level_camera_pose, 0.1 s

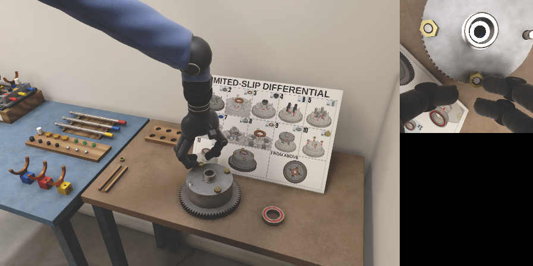R -28 644 781, 0 100 0, -92 0 -39, 22, tips 0 -21 158, 15 28 162, -15 20 160. Base. Camera 1524, -3 57 82, 100 6 0
R493661445500600500408500461022t500500500i500500500m500500500 B500500500

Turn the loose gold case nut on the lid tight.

R489661445500600501408500461020t500499501i500491498
